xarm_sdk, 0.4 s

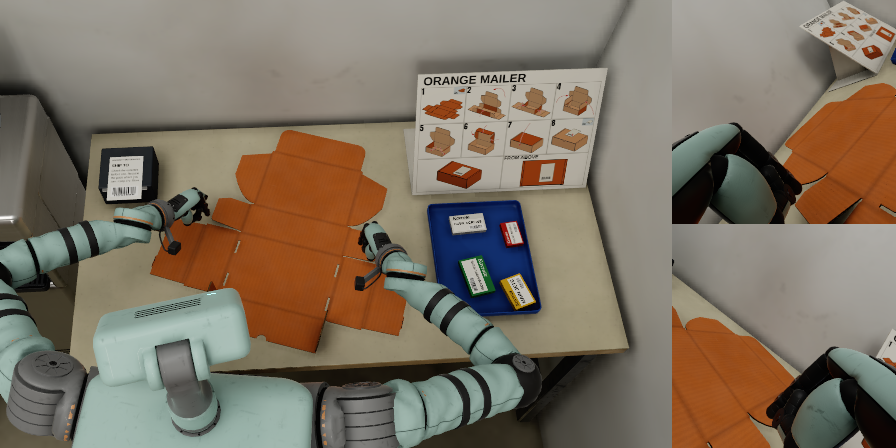R 502 -233 110, 26 30 -92, 93 19 33, 0, tips 17 37 68, 14 40 105, 5 37 63. L 547 109 113, 18 -35 -92, -85 42 -33, 0, tips 17 -37 67, 15 -40 104, 5 -37 63. Base. Camera -238 -185 1572, 47 1 -88, 6 -100 3
right.set_servo_cartesian([502.4, -232.7, 109.9, 160.3, -13.2, 106.1])
right.set_gripper_position(0)
right.move_thumb(17.4, 37.4, 67.7)
right.move_index(14.5, 40.0, 104.5)
right.move_middle(5.3, 36.7, 62.7)
left.set_servo_cartesian([547.1, 108.6, 113.0, -160.4, -12.5, -120.8])
left.set_gripper_position(0)
left.move_thumb(17.4, -37.2, 67.3)
left.move_index(14.7, -39.6, 104.4)
left.move_middle(5.0, -36.5, 62.6)
base.move(0.0, 0.0, 0.0)

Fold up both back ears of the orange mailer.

right.set_servo_cartesian([453.1, -316.8, 100.3, 159.9, -4.4, 98.9])
right.move_thumb(18.1, 37.1, 68.6)
right.move_index(14.3, 40.0, 104.9)
right.move_middle(5.3, 36.6, 62.6)
left.set_servo_cartesian([521.0, 202.3, 104.2, -160.1, -4.0, -113.6])
left.move_thumb(18.0, -36.6, 68.0)
left.move_index(14.2, -40.7, 105.1)
left.move_middle(5.2, -37.0, 62.2)
